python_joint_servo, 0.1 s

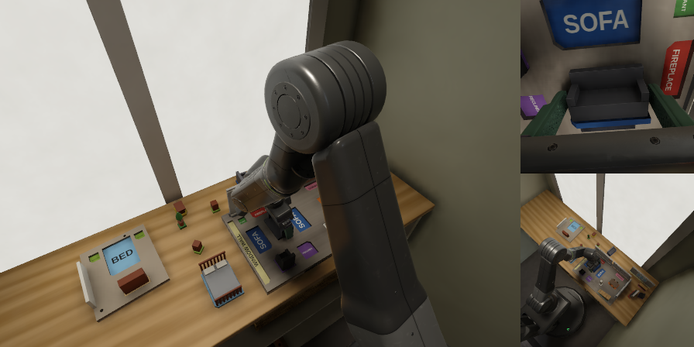R joints -2 44 100 -19 39 -70, 511 -88 44, -1 -20 -98, 100 -5 0, 93. Torso joints 445. Base. Camera 123 221 731, 60 -38 -70, -55 -84 -2
arm.servo_j([-0.042, 0.764, 1.746, -0.326, 0.677, -1.221])
arm.gripper.move(0.093)
torso.move(0.445)
base.move(0.000, 0.000, 0.000)

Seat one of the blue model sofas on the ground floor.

arm.servo_j([-0.113, 0.794, 1.788, -0.602, 0.721, -0.914])
